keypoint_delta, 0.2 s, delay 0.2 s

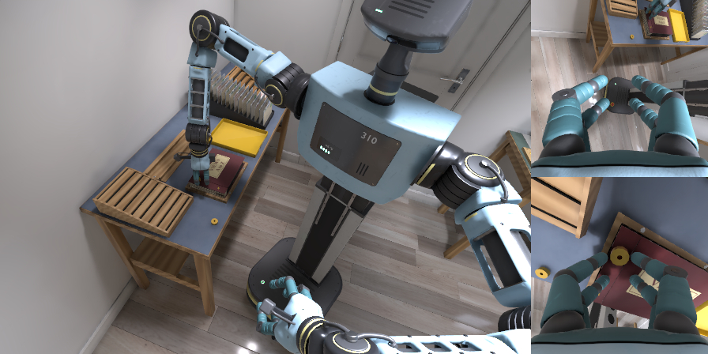R -163 800 705, 0 100 0, -15 0 99, 30, tips 19 -23 131, 19 23 131, -19 23 131, -19 -23 131. L 78 555 178, -31 74 59, 49 -41 77, 31, tips 19 24 131, 19 -23 131, -19 -23 131, -19 23 131. Base. Camera 1667, 8 73 67, 99 -11 0

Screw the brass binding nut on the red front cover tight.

R488500515535500531466500467t500499500i500500500r500500500 L500500500502498503498502496t500500500i500499500m500500500r500500500 B500500500
